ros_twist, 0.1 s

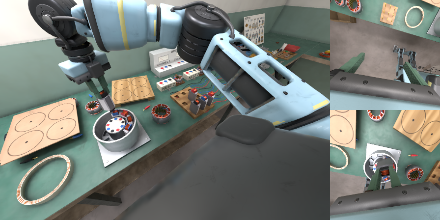R 574 -46 212, 0 0 -100, 40 -92 0, 24. L 280 433 433, 0 0 -100, 0 -100 0, 110. Base. Head -36 48. Camera 194 -46 461, 54 -39 -74, -59 -81 0

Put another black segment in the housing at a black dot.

right_twist: {linear: {x: -0.003, y: 0.086, z: -0.020}, angular: {x: 0.00, y: 0.02, z: -0.24}}
right_gripper: {position: 0.000}
left_twist: {linear: {x: 0.000, y: 0.000, z: 0.000}, angular: {x: 0.00, y: 0.00, z: 0.00}}
left_gripper: {position: 0.110}
cmd_vel: {linear: {x: 0.000, y: 0.000}, angular: {z: 0.00}}
head: {pan: 0.00, tilt: 0.00}
